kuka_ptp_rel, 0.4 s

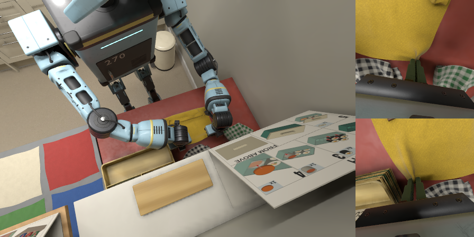R joints 94 -1 -108 57 -92 68 -107, 531 17 32, 4 0 -100, 20 98 1, 8. L joints 61 17 -37 68 36 -96 13, 576 212 34, 6 -2 -100, 21 98 0, 2. Torso joints 484. Base. Camera 650 -111 964, -26 21 -94, 54 84 4

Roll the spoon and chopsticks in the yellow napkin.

R: PTP_REL {A1 5.29, A2 3.61, A3 -2.26, A4 15.78, A5 -6.32, A6 -0.47, A7 13.83}
R: GRIP(7.0)
L: PTP_REL {A1 -5.18, A2 5.20, A3 2.63, A4 15.77, A5 0.32, A6 -2.22, A7 4.18}
L: GRIP(0.0)
